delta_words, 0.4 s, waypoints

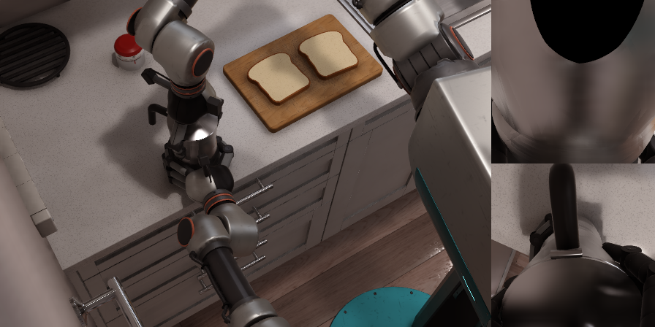R -81 1043 686, 0 100 0, 45 -1 89, 74, tips 0 -47 144, 23 38 146, 0 44 146, -23 39 146. L -89 1127 712, -36 17 92, 93 0 37, 72, tips 0 45 144, 23 -33 145, 0 -45 145, -23 -49 147. Base. Camera 1162, 1 86 51, 100 -2 0

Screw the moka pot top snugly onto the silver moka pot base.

R down 2 near 3 tipaway 0 close 15t500531494i500484497m500479497r500480497 L right 1 up 1 near 4 tipaway 0 close 15t500474496i500515498m500521499r500508500 B500500500
